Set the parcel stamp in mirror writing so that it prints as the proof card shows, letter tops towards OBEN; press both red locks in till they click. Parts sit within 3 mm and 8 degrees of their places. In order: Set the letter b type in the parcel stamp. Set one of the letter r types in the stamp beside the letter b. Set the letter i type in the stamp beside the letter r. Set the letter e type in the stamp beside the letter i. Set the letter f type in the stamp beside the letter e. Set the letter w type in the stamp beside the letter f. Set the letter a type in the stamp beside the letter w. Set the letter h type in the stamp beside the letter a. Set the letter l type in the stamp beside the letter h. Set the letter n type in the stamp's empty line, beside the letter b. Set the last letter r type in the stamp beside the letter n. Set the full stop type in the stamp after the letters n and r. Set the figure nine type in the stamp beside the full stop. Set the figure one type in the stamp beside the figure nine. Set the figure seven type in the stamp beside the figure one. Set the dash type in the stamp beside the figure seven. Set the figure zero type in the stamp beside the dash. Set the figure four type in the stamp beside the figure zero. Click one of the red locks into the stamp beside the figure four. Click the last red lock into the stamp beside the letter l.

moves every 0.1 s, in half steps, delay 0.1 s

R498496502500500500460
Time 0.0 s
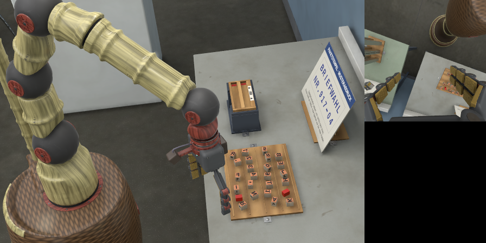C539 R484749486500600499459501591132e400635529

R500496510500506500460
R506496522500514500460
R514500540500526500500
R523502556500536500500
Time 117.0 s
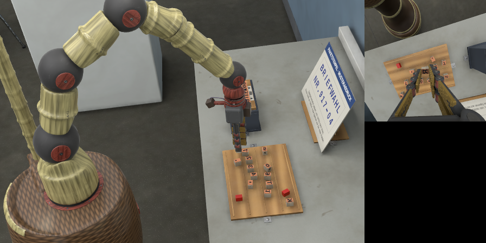C539 R507805597501600499507501600021e439660568

R506476620502414500500
R506478620502414500500
R506480620502416500500
R506482622502416500500
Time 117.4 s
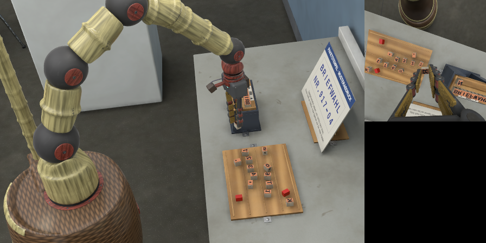C539 R508801622501600499449501586021e439664580

R505486615502416500500
R504492607502416500500
R504496591502416500500
R505500577502416498500
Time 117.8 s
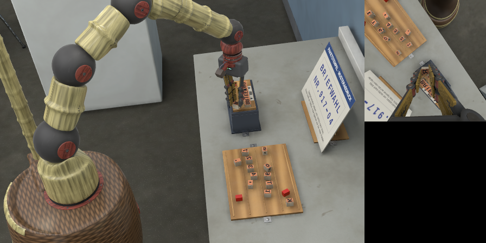C539 R509799645500600499409501542021e441670591

R502504558502422498500
R502506541502436498500
R501506525502458500500
R500506512
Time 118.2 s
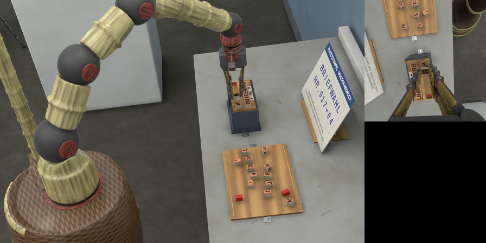C539 R509801655501600500400501498021e442675596

R498506502
hold
hold
hold
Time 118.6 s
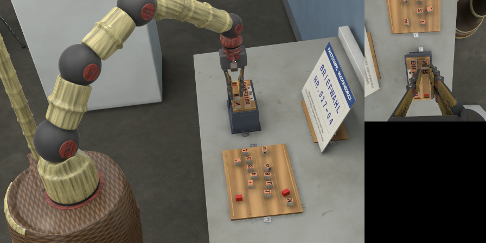C539 R509802656501600500400501497021e442675597

hold
R500496498
hold
R499502496
R497514493500498500500
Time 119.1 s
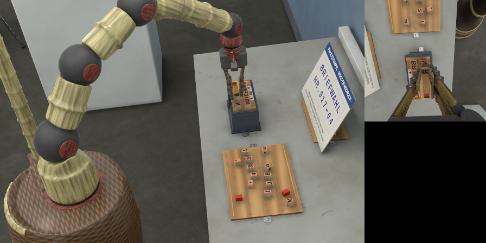C539 R509802656501600500400501497021e442676597

R497524493
R499526496
R501522496
R499514496
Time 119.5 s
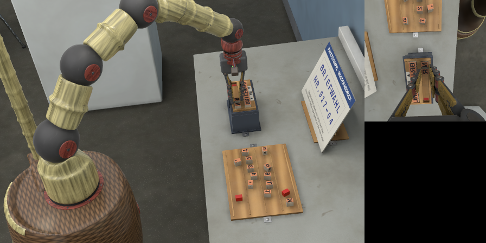C539 R509808655501600500400501496021e443678598

R499504494
hold
hold
hold
R499500496500500500510
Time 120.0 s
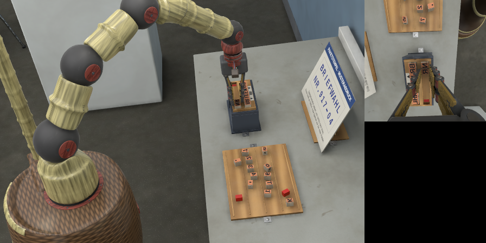C539 R510808655501600500400501496021e444679598

R499500496500500498505
hold
hold
R499500496500500500500
hold
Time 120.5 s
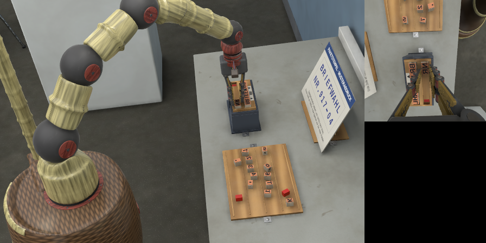C539 R510808655502600500400502496026e444679598

R499492496
R499480496
R497466485
R495460464500496500500
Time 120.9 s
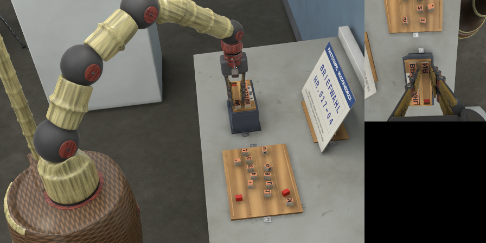C539 R510807655501600500400501496026e443677597

R491468437500494500500
R490482412500492500500
R487500395500490500500
R487514385500490500500
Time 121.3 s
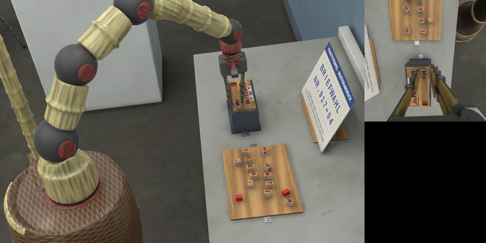C539 R508802641502600500400502492026e440669588

R486528381500490502500
R488538381500490502500
R488546391500490500500
R487550403498490500500
